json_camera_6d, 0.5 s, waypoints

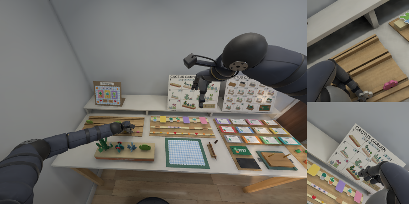R 184 -28 426, 0 75 66, 8 -66 75, 96, tips 15 -12 123, 21 106 124, 4 106 125, -13 107 122, -28 104 102. L -179 230 797, 18 75 64, 1 65 -76, 0, tips 15 -40 123, 16 -56 125, 6 -44 72, -9 -40 63, -21 -39 57. Base. Head 5 41. Camera 727, 0 -75 -66
{"right": {"position": [0.184, -0.028, 0.426], "rotation": [-0.997, -0.053, 0.059, 0.079, -0.656, 0.750], "gripper": 0.096, "thumb": [0.015, -0.012, 0.123], "index": [0.021, 0.106, 0.124], "middle": [0.004, 0.106, 0.125], "ring": [-0.013, 0.107, 0.122], "little": [-0.028, 0.104, 0.102]}, "left": {"position": [-0.179, 0.230, 0.797], "rotation": [0.984, -0.144, -0.106, 0.013, 0.650, -0.759], "gripper": 0.000, "thumb": [0.015, -0.040, 0.123], "index": [0.016, -0.056, 0.125], "middle": [0.006, -0.044, 0.072], "ring": [-0.009, -0.040, 0.063], "little": [-0.021, -0.039, 0.057]}, "base": [0.000, 0.000, 0.000], "head": [0.080, 0.719]}

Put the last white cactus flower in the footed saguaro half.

{"right": {"position": [0.183, -0.028, 0.426], "rotation": [-0.997, -0.052, 0.060, 0.079, -0.657, 0.750], "gripper": 0.096, "thumb": [0.015, -0.012, 0.123], "index": [0.021, 0.106, 0.124], "middle": [0.004, 0.106, 0.125], "ring": [-0.013, 0.107, 0.122], "little": [-0.028, 0.104, 0.102]}, "left": {"position": [-0.199, 0.193, 0.761], "rotation": [0.970, -0.033, -0.242, -0.165, 0.642, -0.749], "gripper": 0.000, "thumb": [0.015, -0.042, 0.122], "index": [0.016, -0.052, 0.124], "middle": [0.006, -0.044, 0.066], "ring": [-0.010, -0.041, 0.059], "little": [-0.021, -0.040, 0.054]}, "base": [0.000, 0.000, 0.000], "head": [0.082, 0.721]}
